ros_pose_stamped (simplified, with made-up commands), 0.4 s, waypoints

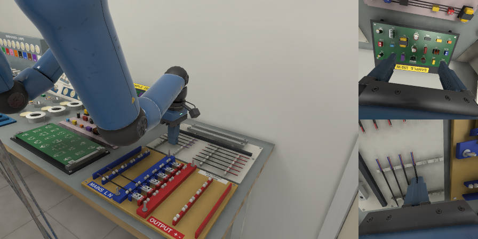R 534 -84 827, 0 0 -100, -100 -4 0, 2. L 551 239 985, 50 3 -87, -1 100 3, 94. Base. Camera -61 -505 1223, 76 51 -40, 58 -82 5
right_pose: {position: {x: 0.5338, y: -0.0843, z: 0.8266}, orientation: {x: -0.720, y: 0.694, z: 0.001, w: 0.001}}
right_gripper: {position: 0.0024}
left_pose: {position: {x: 0.5509, y: 0.2392, z: 0.9854}, orientation: {x: -0.001, y: 0.966, z: 0.014, w: 0.259}}
left_gripper: {position: 0.0940}
base: {forward: 0.0000, left: 0.0000, turn_left: 0.000}

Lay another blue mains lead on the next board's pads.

right_pose: {position: {x: 0.5117, y: -0.0876, z: 0.8666}, orientation: {x: -0.667, y: 0.745, z: 0.000, w: 0.001}}
right_gripper: {position: 0.0003}
left_pose: {position: {x: 0.5509, y: 0.2392, z: 0.9856}, orientation: {x: -0.001, y: 0.966, z: 0.014, w: 0.259}}
base: {forward: 0.0004, left: 0.0001, turn_left: 0.000}
